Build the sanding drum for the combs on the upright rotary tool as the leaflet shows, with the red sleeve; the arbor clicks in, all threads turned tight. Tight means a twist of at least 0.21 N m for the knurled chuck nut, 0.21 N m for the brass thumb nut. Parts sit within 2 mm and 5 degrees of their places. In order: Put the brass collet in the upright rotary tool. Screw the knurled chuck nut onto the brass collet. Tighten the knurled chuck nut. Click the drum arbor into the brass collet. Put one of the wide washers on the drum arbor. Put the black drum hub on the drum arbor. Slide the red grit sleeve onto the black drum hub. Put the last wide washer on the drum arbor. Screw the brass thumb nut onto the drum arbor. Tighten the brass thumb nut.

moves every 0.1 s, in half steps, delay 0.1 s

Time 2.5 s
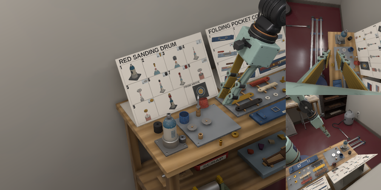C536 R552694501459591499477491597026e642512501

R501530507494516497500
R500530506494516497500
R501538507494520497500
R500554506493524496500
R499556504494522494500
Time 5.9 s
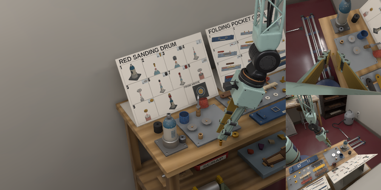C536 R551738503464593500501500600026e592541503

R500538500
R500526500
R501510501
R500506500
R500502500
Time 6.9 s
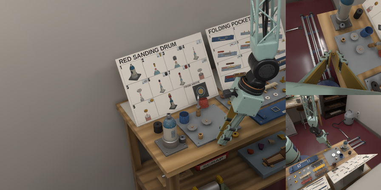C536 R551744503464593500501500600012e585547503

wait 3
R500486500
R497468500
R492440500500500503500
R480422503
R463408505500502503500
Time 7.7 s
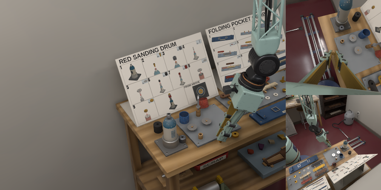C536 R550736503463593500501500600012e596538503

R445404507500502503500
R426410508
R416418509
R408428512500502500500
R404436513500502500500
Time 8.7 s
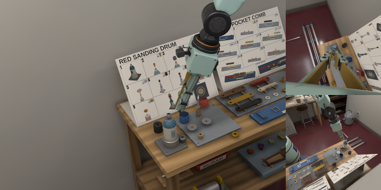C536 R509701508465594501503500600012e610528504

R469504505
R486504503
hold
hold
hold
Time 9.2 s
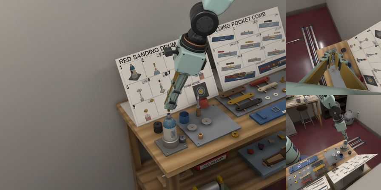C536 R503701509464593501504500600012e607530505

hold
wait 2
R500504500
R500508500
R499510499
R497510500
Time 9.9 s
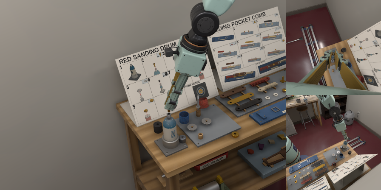C536 R503702509464593501504500600012e607530505

R497512500
R500514500
R500512500
R500510500
R500512500
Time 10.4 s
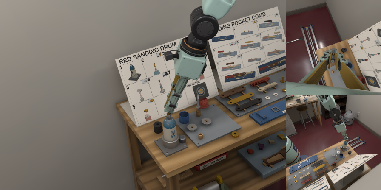C536 R503705509464593501504500600012e604532505

R500512500
R500510500
R500512500
R500510500
hold
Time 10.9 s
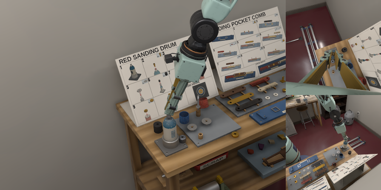C536 R503708509464593501504500600012e602533505

hold
hold
hold
R500500500500500500514
hold
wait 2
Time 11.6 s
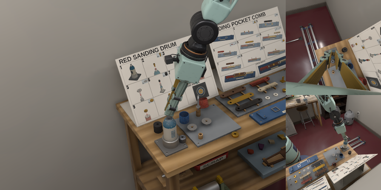C536 R503708509464593501504500600025e602533505

hold
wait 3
R516494499501498499500
R533486499501498496500
R550476499501496493500
R559476498502494490516
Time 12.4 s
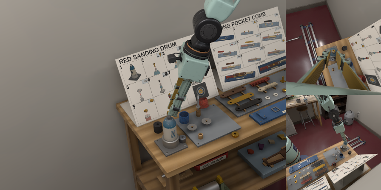C536 R509705509466594502503499600027e607530505

R571494501502492484500
R571518501502492476500
R534556506502490470500
R491586506500488469500
R465602507500490472500
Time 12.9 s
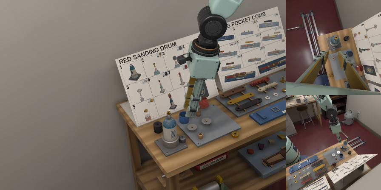C536 R520713509483599501494498600043e602533506

R463596505500490475500
R475580503500492483500
R482566504500494489500
R492546500500498494500
R496528499500498497500
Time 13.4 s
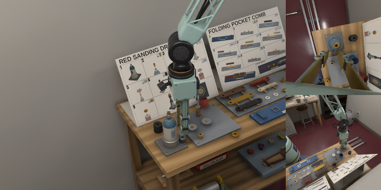C536 R513733510500600500488500599043e581551507

R500514500
hold
hold
hold
hold
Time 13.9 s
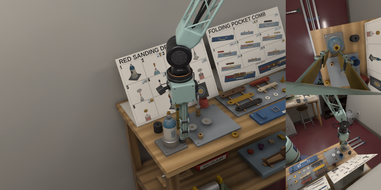C536 R513735510500600500487500599043e580552507

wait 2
R499508499
R499520499
R499534499
R500540500
R500534500
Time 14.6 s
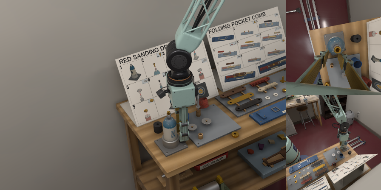C536 R513740510500600500487500599043e576556507

R500522500
hold
hold
R500500500
R500500500500502500475
hold
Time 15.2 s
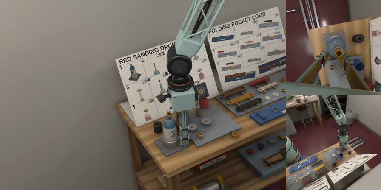C536 R513743510500600500487500599043e574558507

R500500500500500500500
hold
hold
hold
hold
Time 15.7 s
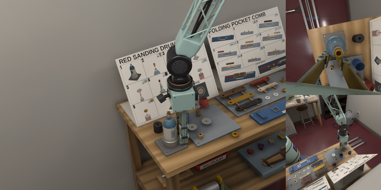C536 R513743510500600500487500599027e575558507

hold
R503488500
R506474500
R511456500
R513448502
R516444502
R513444502
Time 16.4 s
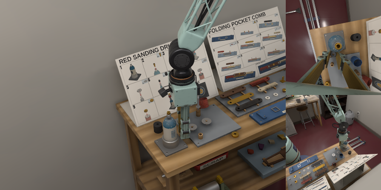C536 R515734510499600500487500599027e582550507

R513444502500494497500
R513444502500486497500
R511450500501464499500
R508452500500442500500
R506456500500426500500
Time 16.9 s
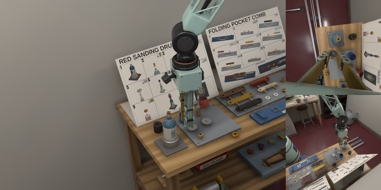C536 R519720510499600500470499595027e592541506

R501458501500422497500
R497462500501420499500
R494466500501418499500
R493466499500418500500
R489468500500418500500
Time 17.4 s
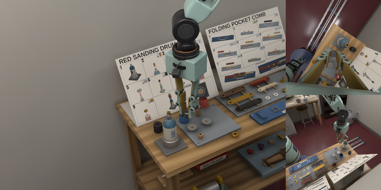C536 R518710510499600500415499552027e597537506

R487470498500418500500
R484472498500418500500
R482474498500418500500
R479476498500418500500
R476478498501418501500
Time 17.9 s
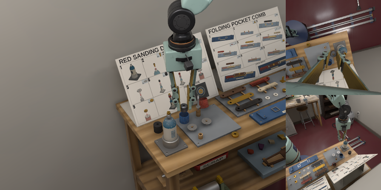C536 R515703510500600500402500480027e599535506

R472480497501416501500
R469484497501416501500
R463488497500418500500
R460492497500424500500
R460500497500430500500
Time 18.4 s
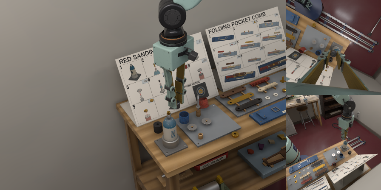C536 R507698509500600500441500419027e596538505

R469508497501448501500
R482512498501466501500
R493508499500484500500
R499504501
R501500501499500501500
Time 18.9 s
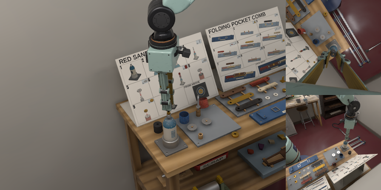C536 R501700509501600500472501404027e592541505

hold
hold
hold
hold
hold
R499502499
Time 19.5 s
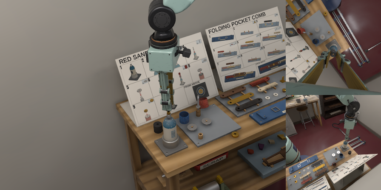C536 R501700509500600500472500404027e593540505

R499506499
R500510500
R500510500
R500510500
R500510500
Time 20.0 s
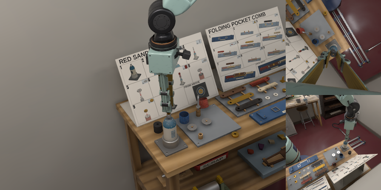C536 R501702509500600500472500404027e591542505

R500510500
R500510500
R500510500
R500510500
R500510500
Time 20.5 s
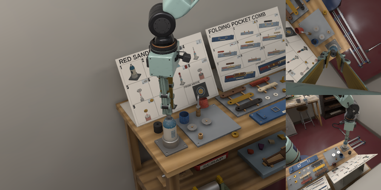C536 R501705509500600500472500404027e590543505

R500510500
R500508500
R500504500
hold
hold
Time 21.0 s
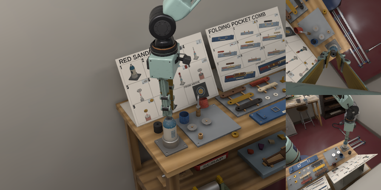C536 R501707509500600500472500404027e589543505

R500500500
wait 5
R499500499
R499502499500506500500
R499502499500534500500
R499502499500564500500
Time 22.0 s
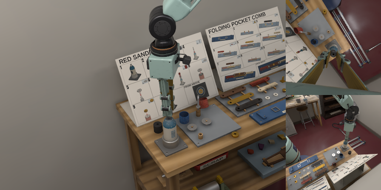C536 R501707509500600500469500405027e589543505

R499502499500582500500
R499502499500584500500
R499502499500584500500
R499502499500586500500
R499502499500586500500
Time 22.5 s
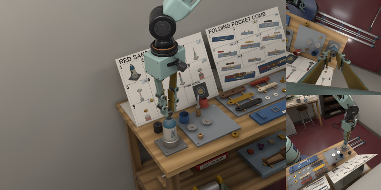C536 R501707509500600500414500449027e589543505

R499502499500584500500
R499500499500584500500
R499500499500586500500
R499500499500586500500
R499500499500584500500
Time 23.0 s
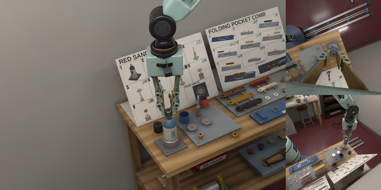C536 R501707509500600501403500523027e589543505

R499500499499584501500
R499500499499586501500
R499500499499586501500
R499500499500586500500
R499500499500584500500
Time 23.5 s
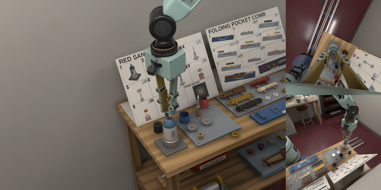C536 R501707509500600500445500583027e589543505

R497500500500584500500
R497500500499586501500
R497500500500586503500
R499500499501586501500
R499500499500584500500
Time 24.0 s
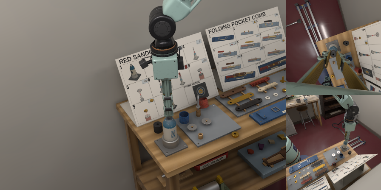C536 R501707509500600501517499599027e589543505

R497500500499584501500
R497500500499584501500
R497500500499586501500
R497500500499586501500
R497500500499584501500
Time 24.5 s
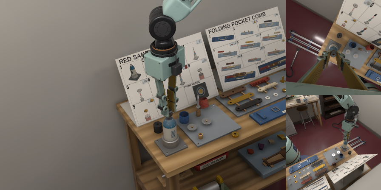C536 R501707509500600500580500560027e589544505

R497500500500584500500
R497500500500584503500
R499500499500586503500
R497500500499586501500
R499500501500586500500
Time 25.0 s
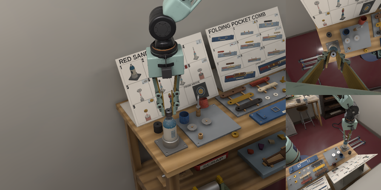C536 R501707509500600500599500488027e589544505

R499500501501584501500
R499500499501584501500
R499500499499584501500
R500500500500584503500
R499500501500584503500
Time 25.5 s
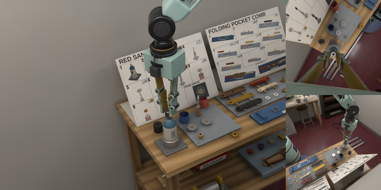C536 R501707509500600500564500423027e589544505

R500500500500578500500
R499500499500550500500
hold
hold
R500500500500500500500
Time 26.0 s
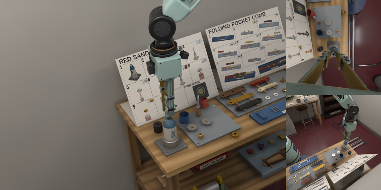C536 R501707509500600500524500403027e589544505

hold
hold
R499500499500500500510
hold
hold
R500500500
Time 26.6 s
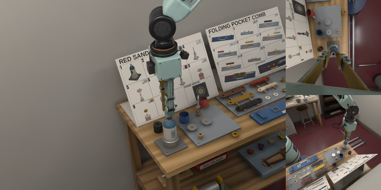C536 R501707508500600500523500403037e589544505

R501500501500494500500
R501500501500466500500
R500502500500434500500
R500502500500418500500
R500502500500416500500
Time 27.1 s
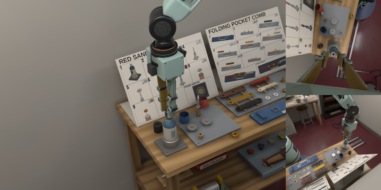C536 R501707509500600500558500419037e589544505

R500500500500416500500
R500500500500416500500
R500500500500416500500
R500500500500416500500
R500500500501416499500
